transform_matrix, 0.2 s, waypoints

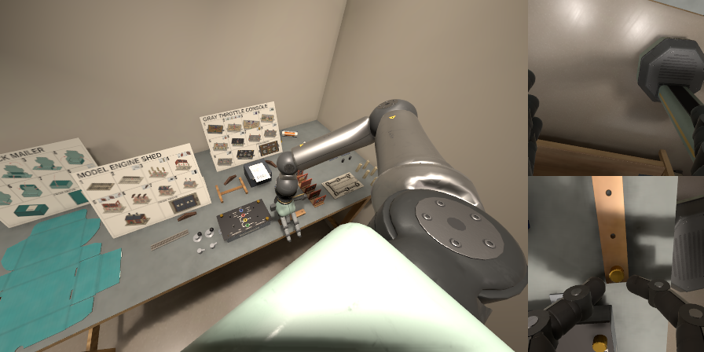R 378 -319 45, 0 -2 -100, -98 18 0, 17, tips 0 -18 144, 23 101 130, 0 17 146, -23 101 130. L 318 483 384, 0 0 -100, 0 -100 0, 126, tips 0 76 145, 23 -74 147, 0 -74 147, -23 -74 147. Base. Head -34 49. Camera 118 -44 741, 54 -37 -75, -57 -82 0
right matrix: -0.180 -0.984 0.000 0.378 -0.984 0.180 -0.016 -0.319 0.015 -0.003 -1.000 0.045; gripper: 0.017; thumb: 0.000 -0.018 0.144; index: 0.023 0.101 0.130; middle: 0.000 0.017 0.146; ring: -0.023 0.101 0.130
left matrix: 1.000 0.000 -0.003 0.318 0.000 -1.000 -0.001 0.483 -0.003 0.001 -1.000 0.384; gripper: 0.126; thumb: 0.000 0.076 0.145; index: 0.023 -0.074 0.147; middle: 0.000 -0.074 0.147; ring: -0.023 -0.074 0.147
base: 0.000 0.000 0.000
head: -0.602 0.851

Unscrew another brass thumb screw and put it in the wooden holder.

right matrix: -0.391 -0.920 -0.001 0.383 -0.920 0.391 -0.010 -0.308 0.010 -0.003 -1.000 0.076; gripper: 0.023; thumb: 0.000 -0.021 0.144; index: 0.023 0.102 0.130; middle: 0.000 0.020 0.146; ring: -0.023 0.103 0.129
left matrix: 1.000 0.000 -0.001 0.317 0.000 -1.000 -0.001 0.483 -0.001 0.001 -1.000 0.384
